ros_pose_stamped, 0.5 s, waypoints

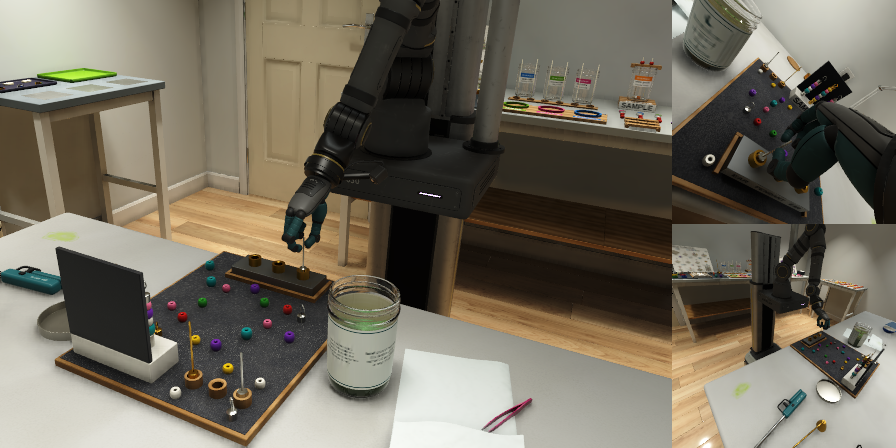R 445 -11 819, 12 -2 -99, 98 -18 13, 4, tips 14 27 90, 15 52 92, 5 36 61. Base. Camera 1128 350 1201, -84 -37 -40, -42 90 4
pose: {position: {x: 0.4453, y: -0.0107, z: 0.8193}, orientation: {x: 0.766, y: 0.640, z: 0.040, w: 0.048}}
gripper: {position: 0.0045}
thumb: {thumb_x: 0.0144, thumb_y: 0.0270, thumb_z: 0.0903}
index: {index_x: 0.0148, index_y: 0.0518, index_z: 0.0920}
middle: {middle_x: 0.0054, middle_y: 0.0364, middle_z: 0.0613}
base: {forward: 0.0000, left: 0.0000, turn_left: 0.000}

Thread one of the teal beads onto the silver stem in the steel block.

pose: {position: {x: 0.4643, y: -0.0100, z: 0.8521}, orientation: {x: 0.727, y: 0.685, z: 0.034, w: 0.036}}
gripper: {position: 0.0135}
thumb: {thumb_x: 0.0143, thumb_y: 0.0207, thumb_z: 0.0903}
index: {index_x: 0.0148, index_y: 0.0582, index_z: 0.0910}
middle: {middle_x: 0.0054, middle_y: 0.0364, middle_z: 0.0615}
base: {forward: -0.0002, left: 0.0001, turn_left: 0.000}
